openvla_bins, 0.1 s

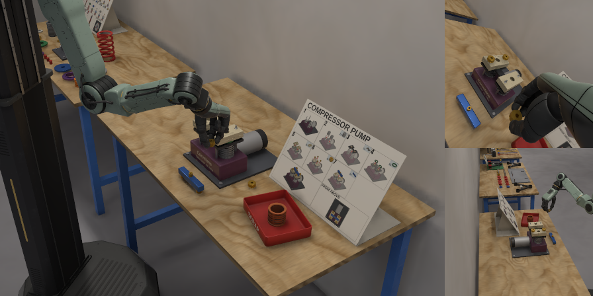R -36 -25 1668, 1 85 53, 56 -44 70, 18, tips 19 37 148, 31 74 150, 8 73 150, -13 51 68. Base. Camera 1103, -1 -84 -54

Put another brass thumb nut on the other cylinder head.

130 118 141 128 115 120 6 128 128 128 128 128 128 128 128 128 128 128 128 128 128 128
